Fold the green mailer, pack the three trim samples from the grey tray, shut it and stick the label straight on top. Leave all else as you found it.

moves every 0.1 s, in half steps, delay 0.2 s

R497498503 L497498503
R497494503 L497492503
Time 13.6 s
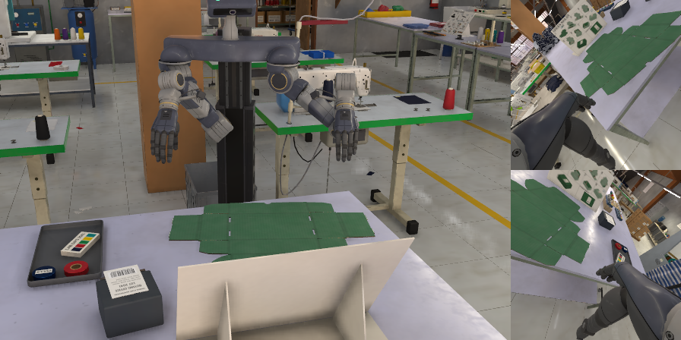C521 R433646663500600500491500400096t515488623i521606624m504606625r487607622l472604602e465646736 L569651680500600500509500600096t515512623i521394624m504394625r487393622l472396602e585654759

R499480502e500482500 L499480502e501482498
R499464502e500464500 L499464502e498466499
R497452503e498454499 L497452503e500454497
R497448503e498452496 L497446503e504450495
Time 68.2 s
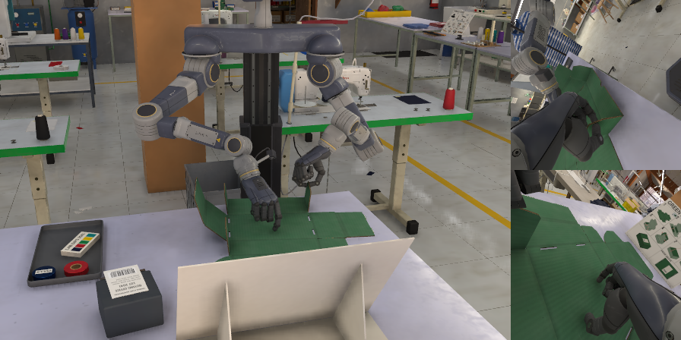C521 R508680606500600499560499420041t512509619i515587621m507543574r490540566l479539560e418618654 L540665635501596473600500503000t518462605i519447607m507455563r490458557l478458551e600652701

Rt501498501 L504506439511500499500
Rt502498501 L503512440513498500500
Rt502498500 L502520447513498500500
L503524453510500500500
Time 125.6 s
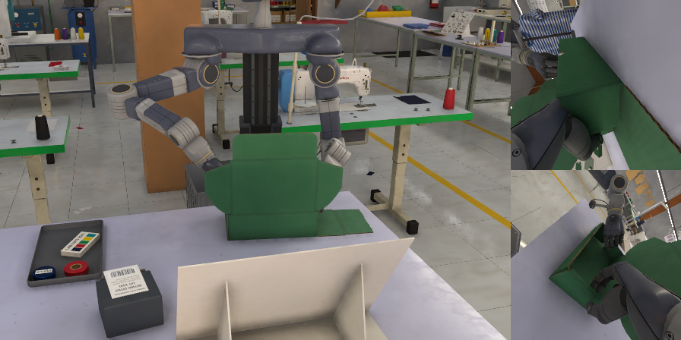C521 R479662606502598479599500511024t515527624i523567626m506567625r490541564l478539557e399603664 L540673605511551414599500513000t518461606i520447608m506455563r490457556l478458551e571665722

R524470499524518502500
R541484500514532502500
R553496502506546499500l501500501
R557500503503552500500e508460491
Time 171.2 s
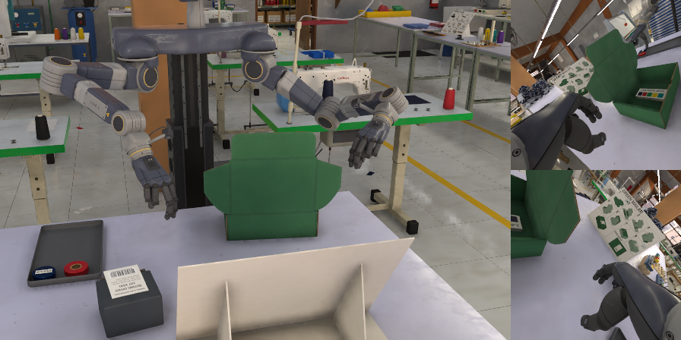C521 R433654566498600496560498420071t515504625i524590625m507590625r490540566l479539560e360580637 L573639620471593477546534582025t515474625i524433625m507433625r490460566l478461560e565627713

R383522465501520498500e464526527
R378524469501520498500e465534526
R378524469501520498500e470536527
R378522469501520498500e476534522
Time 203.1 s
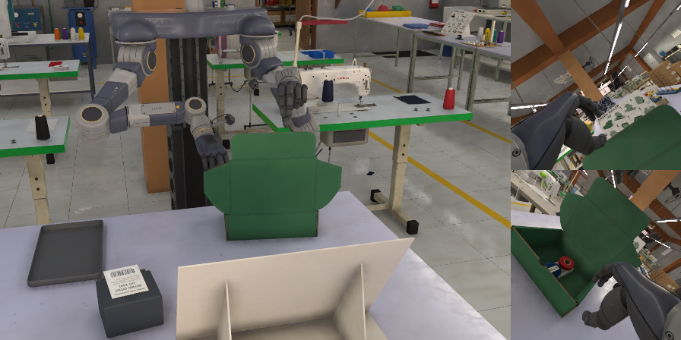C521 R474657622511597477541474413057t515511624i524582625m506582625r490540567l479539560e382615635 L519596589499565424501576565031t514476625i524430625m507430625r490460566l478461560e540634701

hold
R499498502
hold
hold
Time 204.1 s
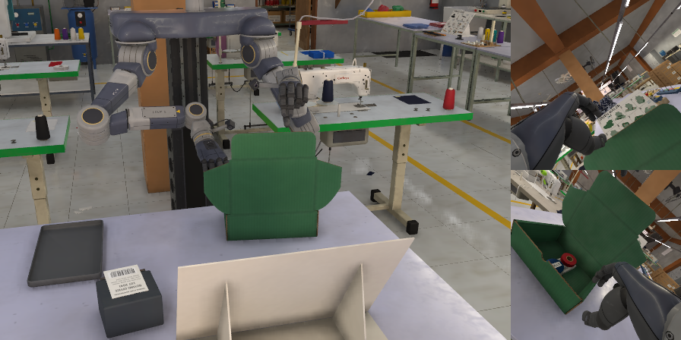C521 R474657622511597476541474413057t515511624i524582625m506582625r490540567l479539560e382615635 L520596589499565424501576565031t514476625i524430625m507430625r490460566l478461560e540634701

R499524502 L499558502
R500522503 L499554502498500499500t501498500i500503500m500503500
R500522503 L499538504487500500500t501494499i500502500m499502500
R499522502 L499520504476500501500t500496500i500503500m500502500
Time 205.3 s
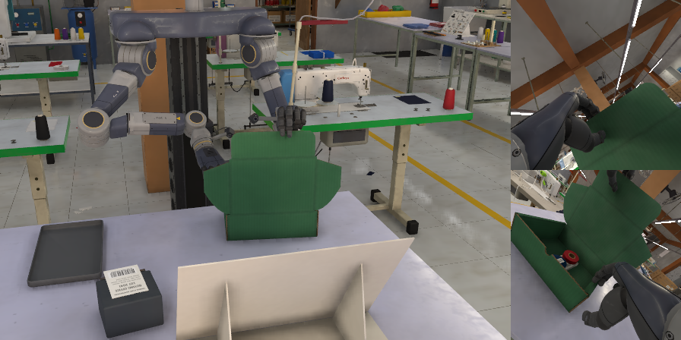C521 R474663622513596474541471414057t515511624i524582625m506583624r490540567l479539560e381618637 L519610591499541409500591541020t515471624i524432626m506439625r490460566l478461560e527647718

R499520502m500498504 L500504518484500500500t500493498i499504499m500503498
L499504520490500500500t501481494i499510497m499508495r500500498l501500498
Rm500498503 L498506524t503471489i498515495m499513492r500500497
L498508527t503471488i498515495m499513493r500500497l501500497
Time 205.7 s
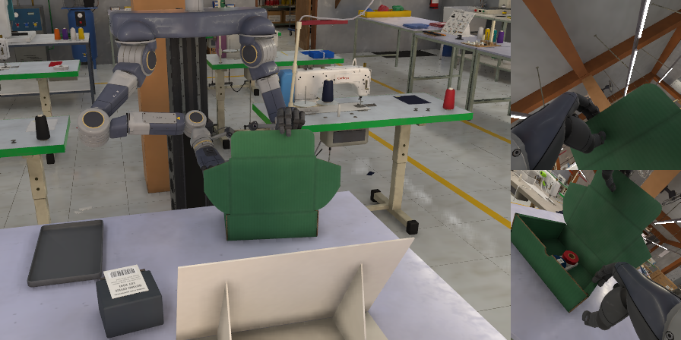C521 R474662622513595473541470414057t515511624i524582625m506583625r490540567l479539560e381618637 L519610595499530405501595530019t515471624i524433625m507441625r490460566l479461559e525649723

L498514527504502501500t503477491i498514496m499514494r500500497
Rm500498502 L498522527510502500500t502481492i499514496m499514493r500500497l501500498
Rm500497502 L498532524516500500500i499514496m499516492r500500497l500500498
L500542518518500500500t501486494m498516491r500500497l500500498
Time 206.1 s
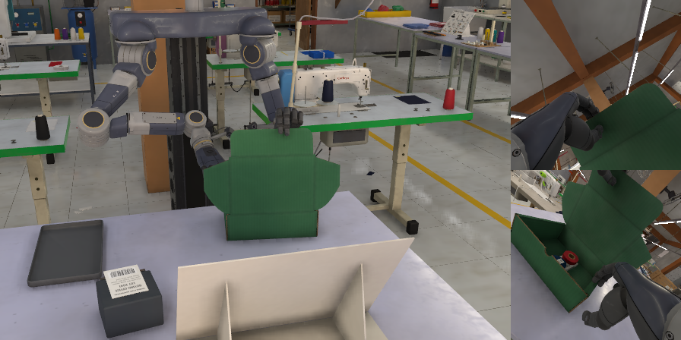C521 R474662622513595473541470414057t515511624i524582625m506583626r490540567l479539560e381618637 L518613602499532405500595532001t516457620i523439624m507443624r490460562l479461556e525649730

L501554508521500499500t500490496l500500498
L501562498521500499500t499496500i498507498m497512495r500499497l500499498
L503572490518500500500t499505503i499505499m502510496l500499498
Rm500495501 L506572487i500503499m501508497
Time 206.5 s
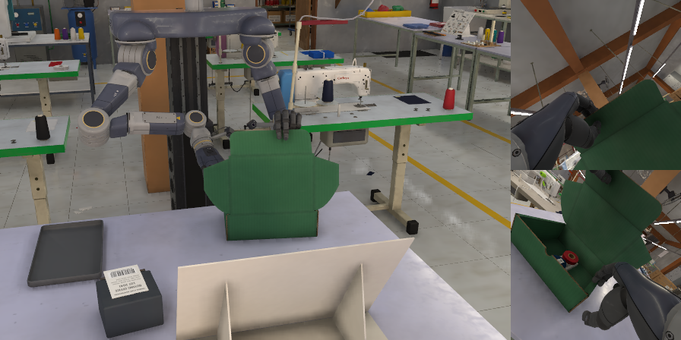C521 R474662623513595473541470414057t515511624i524582625m506584626r490540567l479539560e381618637 L518620607499543410501590543000t516454619i523440624m503442625r490460558l479460553e526649736

L504566483t500496498i501500500m499503499r500500501l500501501
L504566477t500491496i500499500m498503499
Rm500495501 L505562473t501491496i500500499m498506498r500501501
L506556468t501491496i499502499
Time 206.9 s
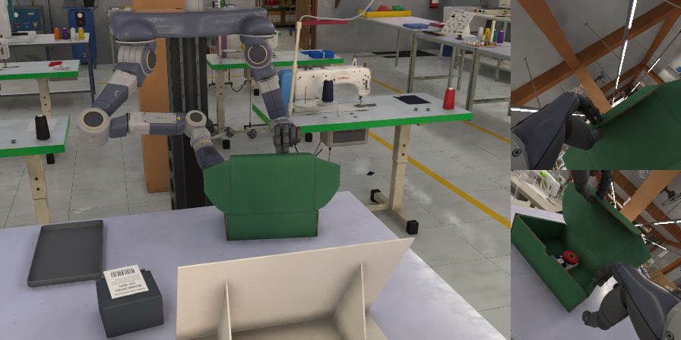C521 R474662622513595473541470414057t515511624i524582625m506584625r490540567l479539560e381618637 L518630605499544410501590544016t515463623i524436625m504429628r490460558l478461553e525649737

L504540470t500497498i500499500m500509497
Rm500495502 L504524477t500504500i500495500m500500498r500500501
L503514487t499511503i500496501m501496499r500500503l501500502
L501506498t499514504i500496501m502495500r500500503
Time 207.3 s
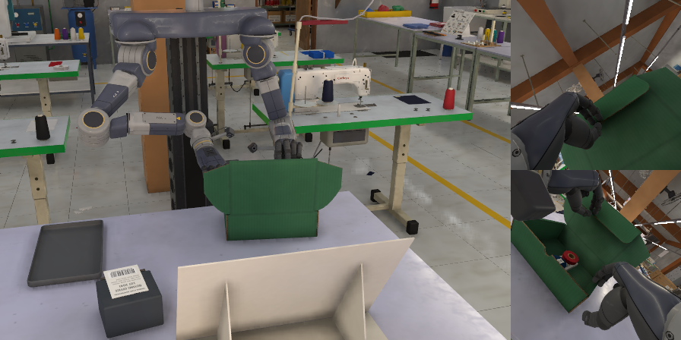C521 R475662622513595473541470414056t515511624i524582625m506582624r490540567l479539560e381618637 L519638600499546411501589546003t516456619i524437624m503437625r490460559l478461553e525650733

L499490520t499513504i500497501m502494501l500499504
L496474539t500510502i500497500m502494500r500500502l500500503
L497462541t500508501i500496500m503494500r500500502l500500503
L496456539m503496500r500500502
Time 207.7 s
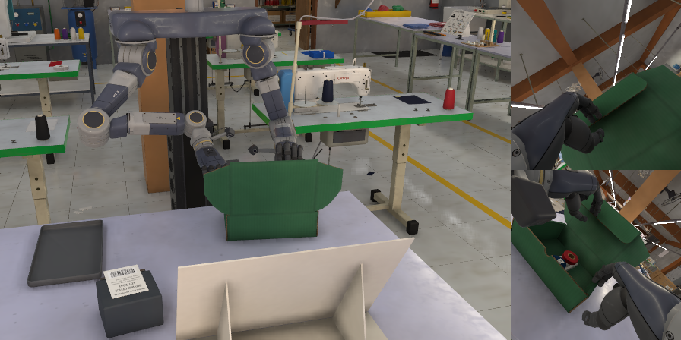C521 R475662622513595473541470414056t515511624i524582625m506582625r490540567l479539560e381618637 L519636604499547412501588547026t515472624i524432625m505429625r491460562l479461557e525649737

L494456542t500506500i500495500m503495500r500500502l500500502
L503462544t500505500i500496500m501497500
L540480530508500499500t500505500i500495500m499498500r500500502
L578496516518500500500t500505500i500496500m498499500r500499501
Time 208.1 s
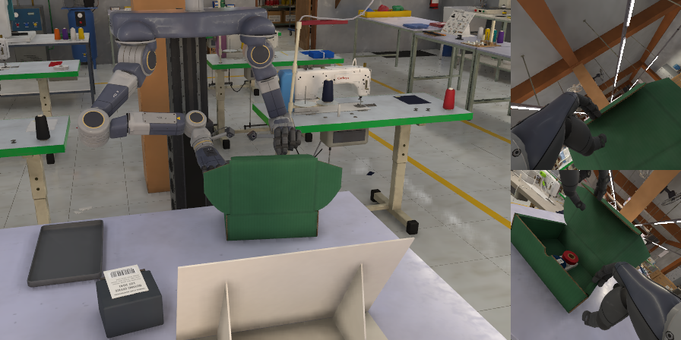C521 R475662622513595473541470414056t515511624i524582625m506582625r490540567l479539560e381618637 L518628612499547412501588547038t515478624i524427625m508423625r491461565l479461559e526648744

L596502507520502501500t500504500i500497500
L600504505520500501500t500505500i500497500m499497500
L597502505518500500500i500497500
Rm500497503 L592502501520500498500t501504500i500496500m500497500
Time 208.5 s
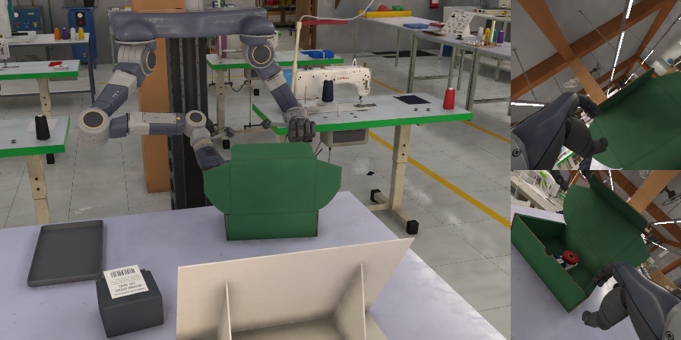C521 R475662622513595473541470414056t515511624i524582625m506582625r490540567l479539560e381618637 L537628616499559419501581559048t514485624i524422625m506421625r491460566l478461560e549635748

L584504489520500498500m500497500
L573506475518500500500t500503500i500497500m500497500
L557510454517502498500
L542512434514504499500t500503500i500498500m500498500
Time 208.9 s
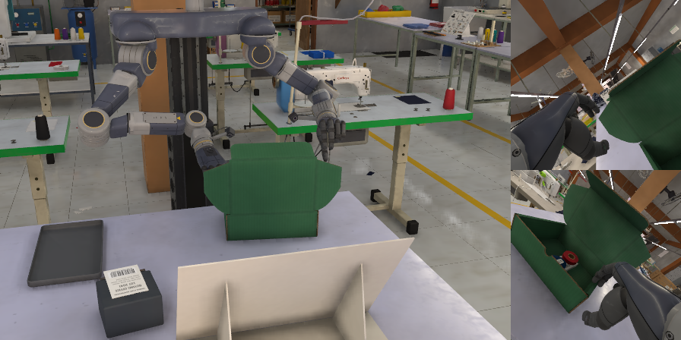C521 R475662622513595473541470414056t515511624i524582625m506582626r490540567l479539560e381618637 L556629615499570428501572570056t515488624i524418625m506417625r491460566l478461560e569611746

L531512416511506499500t500502500
L521514409511506499500t500502500i500498500m500498500
Rm501497502 L512512411511508499500
L506510421510510498500
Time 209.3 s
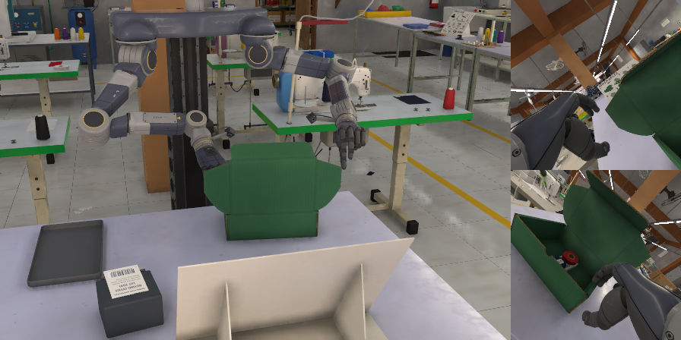C521 R475662622513595473541470414056t515511624i524582625m506582626r490540567l479539560e381618637 L563632601496576435504565576060t515491624i524416625m506416625r491460566l478461560e576589724

L496504442504516498500
Rm500498502 L485500464501520498500
L482500475500524500500
Rm500499502 L479502478500522500500
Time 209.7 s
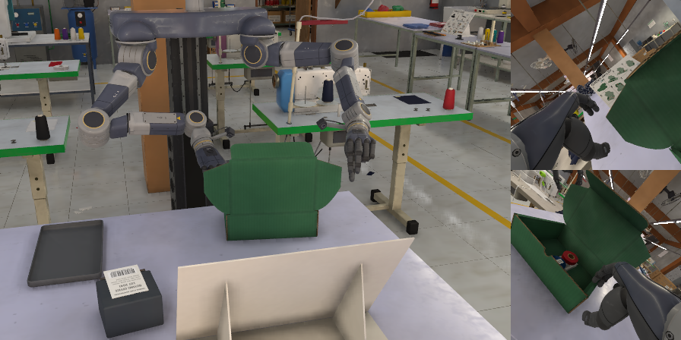C521 R475662622513595473541470414056t515511624i524582625m507582625r490540567l479539560e381618637 L563633586490579440513561578062t515492624i524415625m506415625r491460566l478461560e571574703

L486502486500514500500
hold
hold
hold
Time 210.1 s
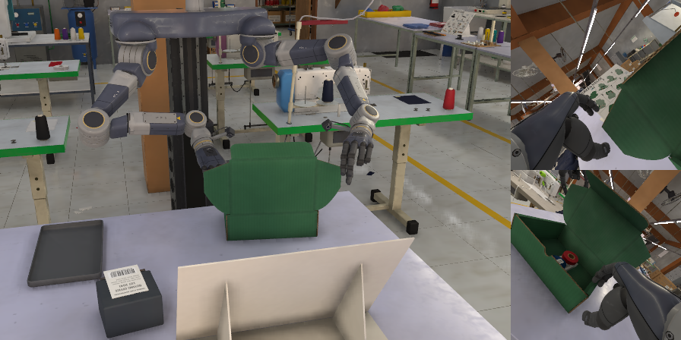C521 R475662622513595473541470414056t515511624i524582625m507582625r490540567l479539560e381618637 L560633582482579441523561576062t515492624i524415625m506415625r491460566l478461560e568572697

L500500500
hold
L500502497
hold
L500502497
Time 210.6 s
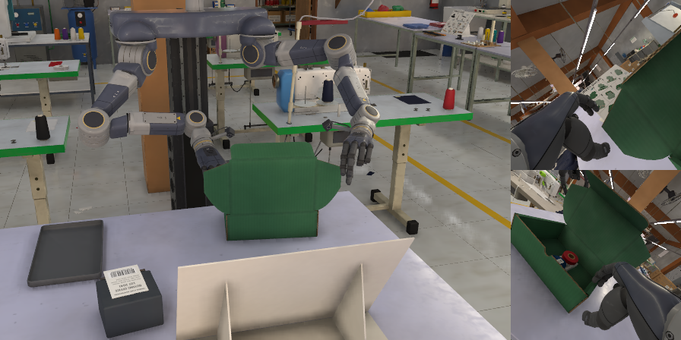C521 R475662622513595473541470414056t515511624i524582625m507582625r490540567l479539560e381618637 L560633582483579441523561576062t515492624i524415625m506415625r491460566l478461560e568572697

Rm500499502
hold
hold
L487500500
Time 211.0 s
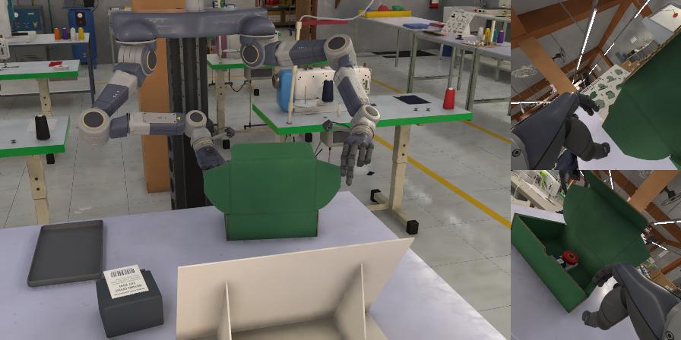C521 R475662622513595473541470414057t515511624i524582625m506582625r490540567l479539560e381618637 L560634582483579441523561576062t515492624i524415625m506415625r491460566l478461560e568573696

L476500498
L476500498
L482500500
L486500507
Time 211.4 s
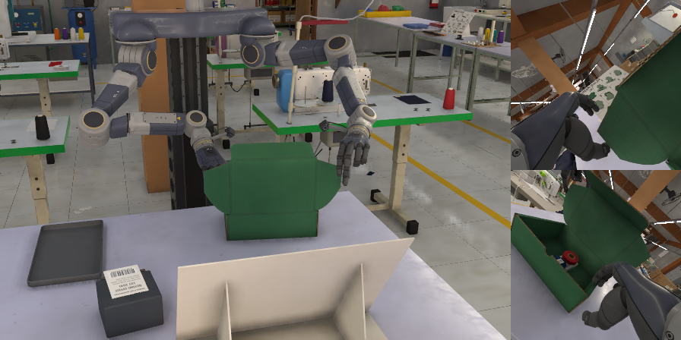C521 R475662622513595473541470414057t515511624i524582625m506583625r490540567l479539560e381618637 L556634581483579441523561576062t514492624i524415625m506415625r491460566l478461560e568573697

L488500514
Rm500499502 L489502519500496500500
L489504522500492500500t504499501
L486506523499486502500t505499501
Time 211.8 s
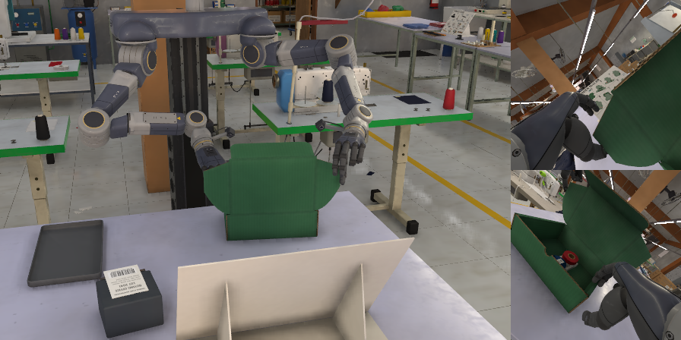C521 R475662622512595473541470414056t515511624i524582625m506582625r490540567l479539560e381618637 L555634584484579441522561576062t512492624i524415625m506415625r491460566l478461560e570573701

Rm500499503 L484504523499482502500t506499501
L480506525502480501500t507499500
L474506522502476501500t509499500
Rm501499503 L472502521499474502500
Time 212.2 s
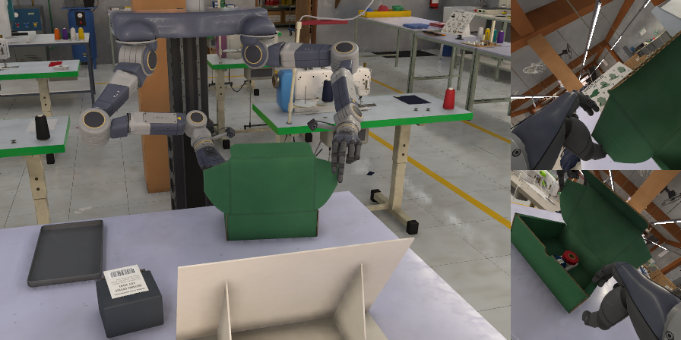C521 R475662622512595473541470414057t515511624i524582625m505582625r490540567l479539560e381618637 L553635590492579440511561579062t511491624i524415625m506415625r491460566l478461560e574583712

L478498521499472502500t508500501e438692547
Re501494496 L479500516500474500500t507500501e424656523
L477502515500476500500
L473502511500478500500
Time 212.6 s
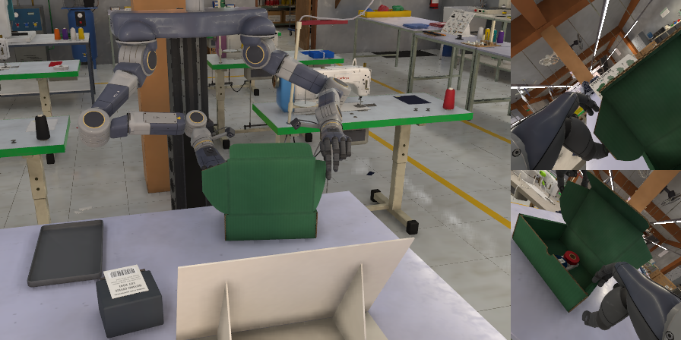C521 R475662622512595473541470414057t515511624i524582625m506583625r490540567l479539560e381617637 L549634594502579439498561579062t517492625i524415625m506415625r491460566l478461560e564619721

L470502508500482500500t502499500
Rm501499502 L469502506500488500500
L475502502t501500499
L507500495t500500499
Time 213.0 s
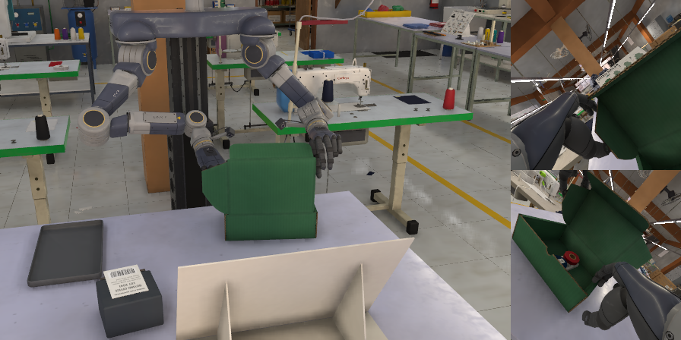C521 R475662622513595473541470414057t515511624i524582625m506583625r490540567l479539560e381617636 L544634596510579439488561578061t518491625i524415625m506415625r491460566l478461560e553632721

L543498492
L558498486t499500500
R500518503 L556500486
R499506502 L556508505504506501500t498500500
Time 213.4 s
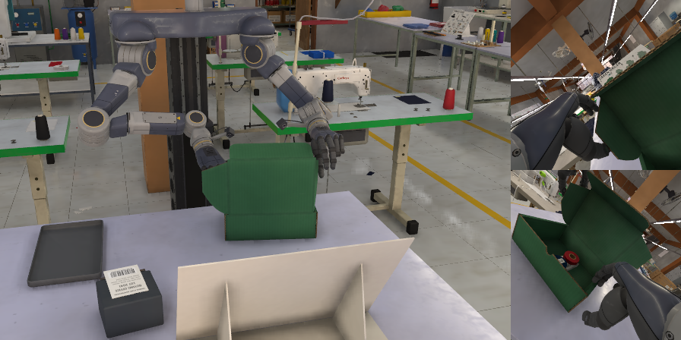C521 R474662622513595473541470414057t515511624i524582625m507583625r490540567l479539560e381617636 L550634595510579440487561578061t517491624i524415625m506415625r491460566l478461560e556629721

R499490502 L555518530510512500500i500501500m500501500
R497478500m500499502 L540528562516520500500e578390560
R491466495503500500500t500499500i500501500m500501501 L513538584520526501500t499498500e579352561
R469456477493508496500m500501499 L488542589523526501500t499499500i500501500e560344537
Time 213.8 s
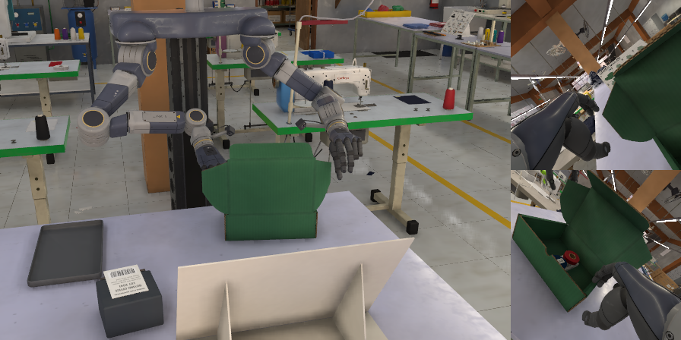C521 R474659621511596476541474413056t515511624i524582625m507582627r490540567l479539560e381616636 L561639603503584446497554584061t516491624i524415625m506415625r491460566l478461560e568614728

R448450457484516494500m500502498 L466544581524526499500t500498500e539344504
R436450442480520493500t500499500i500501500 L444546568525524498500t500499500i500501500m500501500e520380485
R437454432478520492500t500499500i500501500m499502499 L430548556525520498500m500500501e507432480
R448458428478518492500t500499500i500501500 L421550551525522498500t500495500i500503500m500502500l500500499e502464478
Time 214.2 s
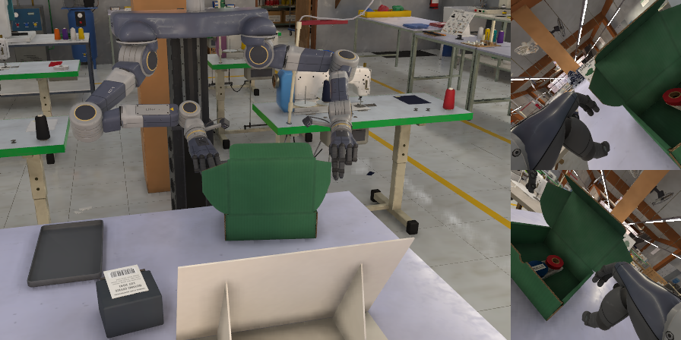C521 R465650613512593465532463412058t515510624i524583625m507583626r490540567l479539560e373612637 L555648618496591459511541591059t515490624i524416625m506416625r491460566l478461560e577584733

R462458424480514493500t500499500i500501500m500501500 L428548549523520498500t500499500i500501500m500502500l501500500e499484476
R478458417481506495500t500499500 L453538531514512499500
R493462411481498495500t500499500i500501500m500501500e485472496 L479530513
R504466410481496495500e495476491 L493526505
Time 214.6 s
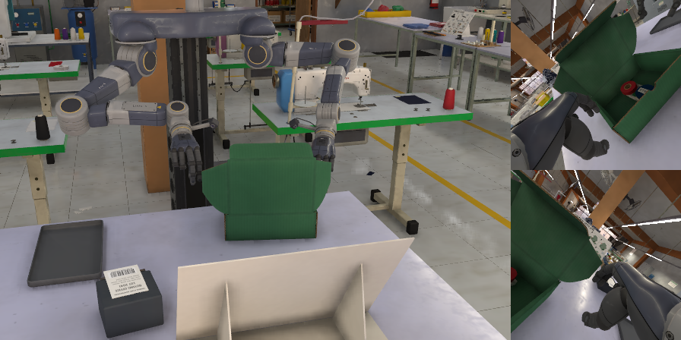C521 R457639592513585449521448417060t515509624i524584625m506585625r490540567l479539560e366607639 L541659628494597475524526593055t515488624i524418625m506418625r491460566l479461560e577581730

R509468417483494496500e502478488 L499524502
R516478440488486495500e498480493 L497522500
R521492465494476498500e493478496 L497526503
R525498476498474499500 L499526504m500499502
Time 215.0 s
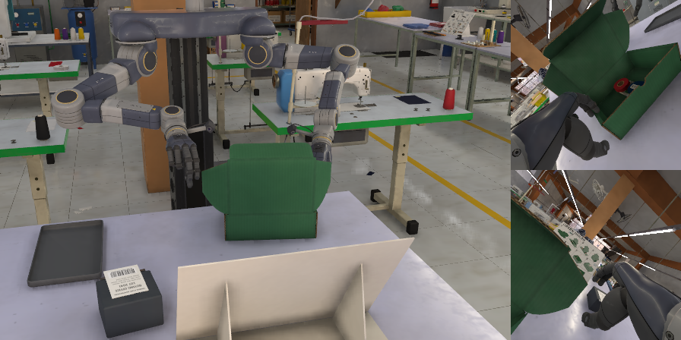C521 R459634577519579442524439424061t515509624i524585625m506585625r490540567l479539560e365602637 L541662628493596473524527593055t515488624i524418625m506419624r491460566l479461560e577586730

R525502479500476500500
R517502486500484500500 Lm500500503
Lm501500504
hold
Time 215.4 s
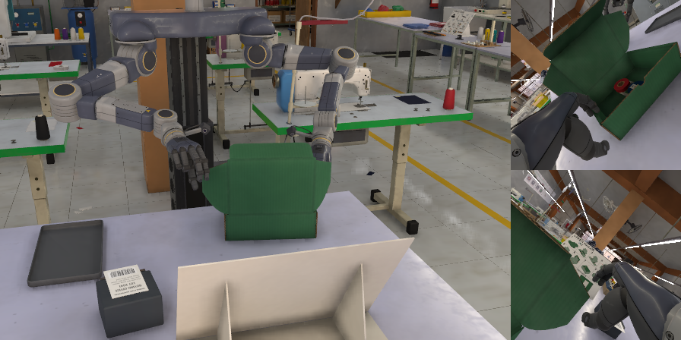C521 R464633573528579445536439430061t515509624i524585625m506585625r490540567l479539560e364598636 L541663628493596471524529593056t515488624i524418625m506418623r491460566l479461560e577587731

Lm500499505
hold
Lm500498505
R503502497
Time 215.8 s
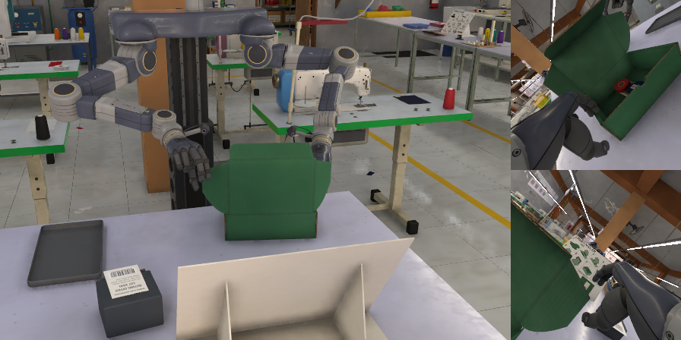C521 R464633573528579445536438430061t515509624i524585625m506585625r490540567l479539560e364598636 L541662628493595471524530592055t515488624i524418625m506418624r491460566l479461560e577587731

R504504495
hold
Lm500497504
hold
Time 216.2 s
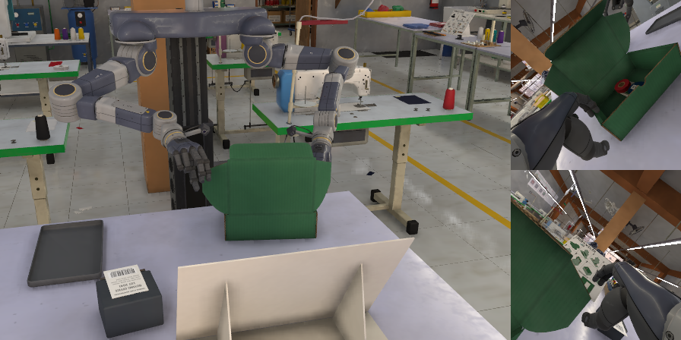C521 R465634573528579445536438430061t515509624i524585625m506585625r490540567l479539560e364598636 L541662628493595471524530592055t515488624i524418625m507419625r491460566l479461560e577587731

hold
R505502504500504500500 Lm500496503
R509500508498506499500
R516500506498504499500
R516500503 Lm500496503
R512502507
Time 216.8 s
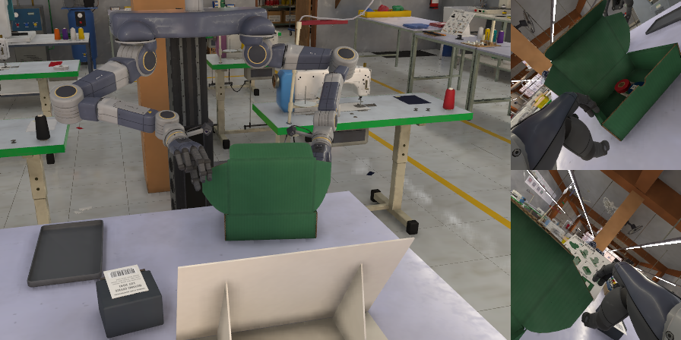C521 R466633574527578444534438430061t515509624i524585625m506585625r490540567l479539560e366600635 L541662628493595471524530592055t515488624i524418625m507418625r491460566l479461560e577587731

R507502514
R506502521500504500500 Lm499496503
R505504522500508500500t503500500 Lm499495503
R508504525500514500500e521514494
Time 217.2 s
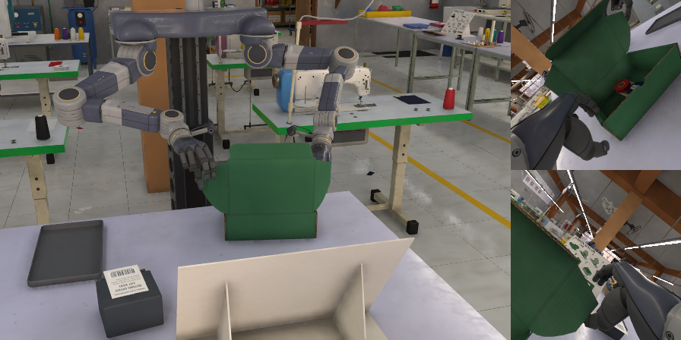C521 R468634577526578443533437429062t512509624i524585625m506585625r490540567l479539560e368602635 L541662628493595471524530592055t515488624i524418625m506418625r491460566l479461560e577587731

R510506526501518498500t504500500e530518492
R512506526501522498500t505500501e540524489
R515506526500526500500t507500501 Lm501495503
R518504525500528500500t508500501
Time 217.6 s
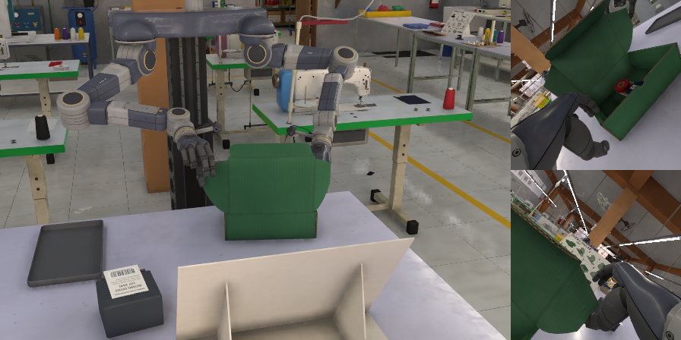C521 R468634581521578441525437426062t511508624i524585625m506585625r490540567l479539560e373606634 L541662628493595471524530592055t515488624i524418625m506418625r491460566l479461560e577587731

R521504525501528498500t509500500
R522504521500526500500t509501500
R524504518500522500500 Lm500495504
R530504514500520500500
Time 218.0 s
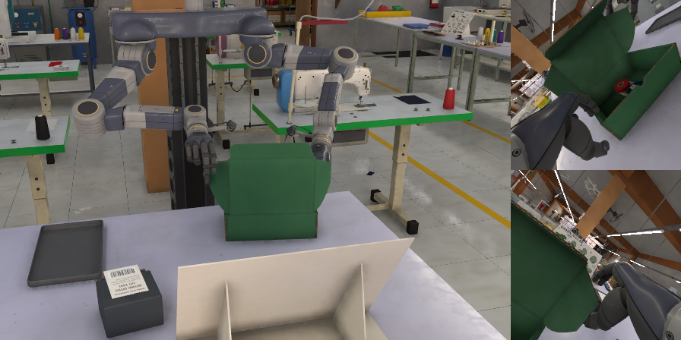C521 R471634588507578438509437423063t515508624i524585625m506585625r490540567l479539560e386612632 L541662628493595471524530592056t515488624i524418625m507417625r491460566l479461560e577588731

R531502510500518500500e567506491
R530502507500512500500e555500494
R524502502t502501500e534500497 Lm500496503
R492500494t501501500e494500501
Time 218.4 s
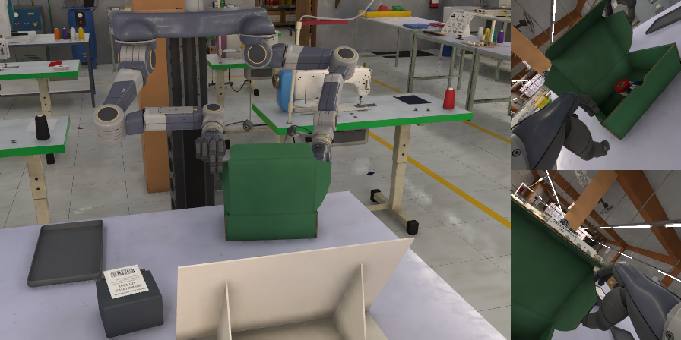C521 R476634591500578437500437422062t518508624i524585625m506585625r490540567l479539560e399613630 L541662628493595471524530592056t515488624i524418625m507417625r491460566l479461560e577587732

R457498485t500501500e456498503
R442498475t499501501e441496505
R446500471e445494506 L497522500510502498500
R461502475t498500500 L498510496
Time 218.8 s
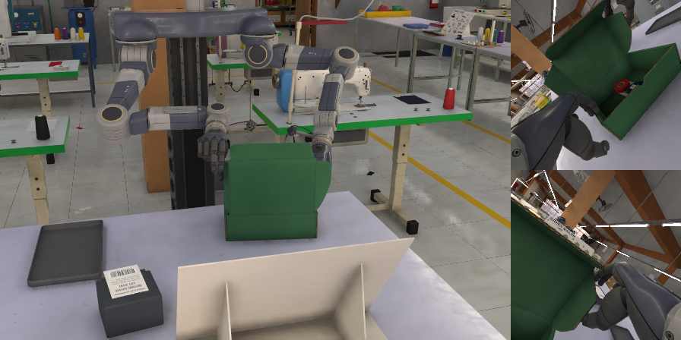C521 R472634589500578437499437422062t518509624i524585625m506585625r490540567l479539560e392613631 L541662628493595471524530592056t515488624i524418625m507417625r491460566l479461560e577587731

R473500483t498499499 L499496492510504498500m500497503e503454466
R484500492t498499499 L502482488
L504470485503502500500t500501500m500496501
Rt499500500 L521458478493498502500m500500498e501506511
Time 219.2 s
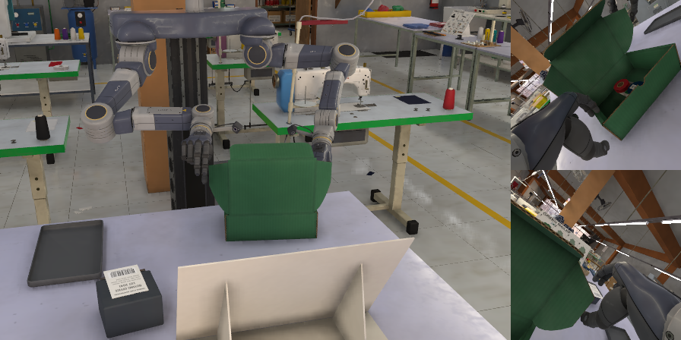C521 R464634584500578438499438422062t516509624i524585625m506585625r490540567l479539560e385612632 L542661627493596474526527593057t515488624i524418625m506416628r491460566l479461560e577580727

L541454469487490503500t500502500i500499500m500502497e500520516
L557454459482482503500
L564456452479480503500i500498500
L556458445478480505500
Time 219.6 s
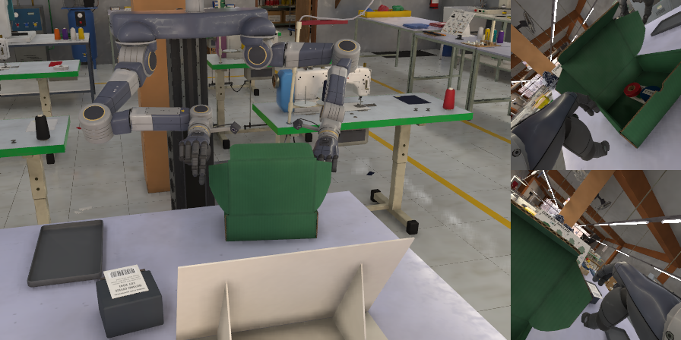C521 R464634584500578437499437422062t515508624i524585625m506585625r490540567l479539560e385612632 L548652621493594468521533592058t515490624i524417625m506416626r491460566l479461560e577582730

L540460442479480503500t500501500m500499500e501448449
L516466446480482502500e488374404
L503468453484484500500e475384401
L496470458486484498500e473434426
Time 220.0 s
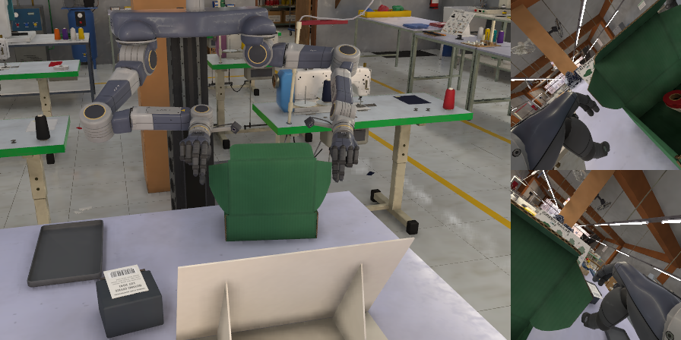C521 R464634584499578438499438422062t515508624i524585625m506585625r490540567l479539560e385612632 L559643607497587451505549587060t515491624i524416625m506415625r491460566l479461560e576573720

L491472454486482498500t500501500i500499500
L483466439481480497500e469484428
L480466439483480499500e471498434
L487484466490486500500e482502462
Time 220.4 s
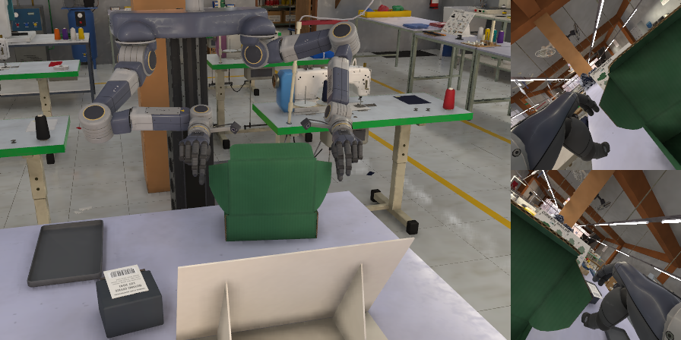C521 R464634584500578437499437422062t515508624i524585625m506585625r490540567l479539560e385612632 L558636594505581441495559580061t515491624i524415625m506415625r491460566l479461560e570562705

Le493500486
hold
hold
hold
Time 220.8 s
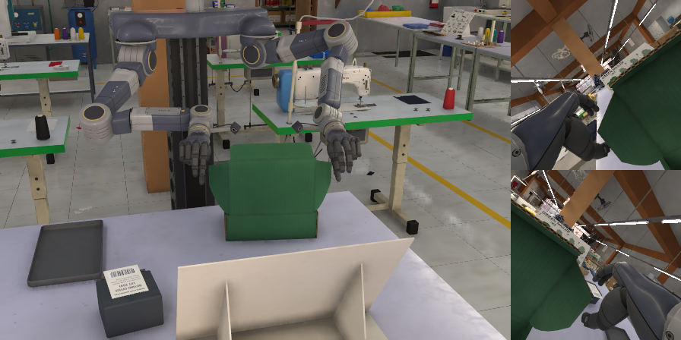C521 R464634584500578438499438422062t515508624i524585625m506585625r490540567l479539560e385612632 L557634590509578438490563577061t515491624i524415625m506415625r491460566l479461560e568562700

hold
R496498502 L496498502
hold
hold
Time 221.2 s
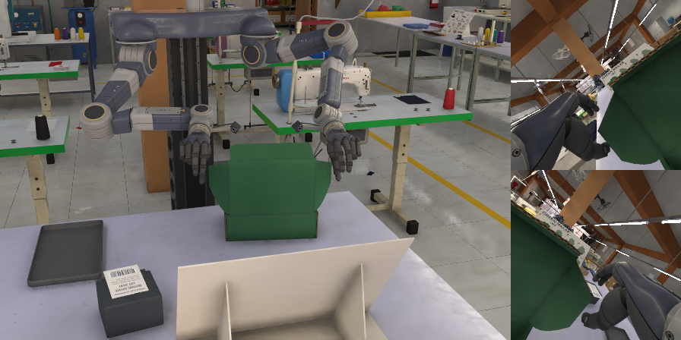C521 R464634584500578437499437422062t515508624i524585625m506585625r490540567l479539560e385612632 L557634590509578438490563577061t515491624i524415625m506415625r491460566l479461560e568562700

hold
R519498505 L479498506502500501500
R538498508503498500500 L463498511502498501500e493494489
R538500514 L462498515e498502496
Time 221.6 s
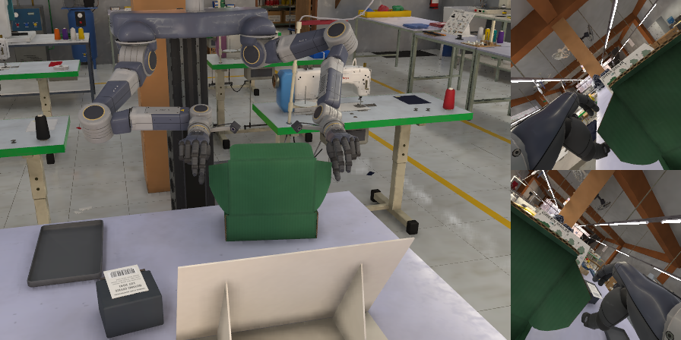C521 R465634585500578437499437422062t515508624i524585625m506585625r490540567l479539560e387612632 L555634590508578438490562578061t515491624i524415625m506415625r491460566l479461560e567561699

R529500519 L468500517e502504501
R523500519 L472500515
R520498514501498498500t502499500i500502500m500501500 L475498511503502500500t502502501i500499500m500498500
R516496500515486497500t502498500 L478496498516514503500
